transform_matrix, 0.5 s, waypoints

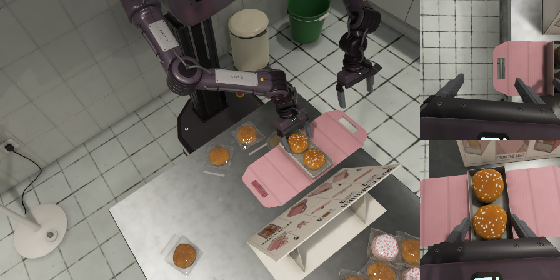R 564 12 47, 46 0 -89, 0 -100 0, 88. L 579 263 107, 34 -4 -94, -9 -100 1, 110. Base. Camera 1021 -477 1159, -50 19 -84, 56 82 -15
right matrix: 0.888 -0.004 0.459 0.564 -0.004 -1.000 -0.003 0.012 0.459 0.001 -0.888 0.047; gripper: 0.088
left matrix: 0.936 -0.085 0.340 0.579 -0.078 -0.996 -0.037 0.263 0.342 0.008 -0.940 0.107; gripper: 0.110
base: 0.000 0.000 0.000

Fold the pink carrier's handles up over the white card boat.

right matrix: 0.918 -0.003 0.398 0.569 -0.004 -1.000 0.000 -0.015 0.398 -0.001 -0.918 0.098; gripper: 0.110
left matrix: 0.996 -0.029 0.085 0.564 -0.018 -0.990 -0.138 0.215 0.088 0.136 -0.987 0.060
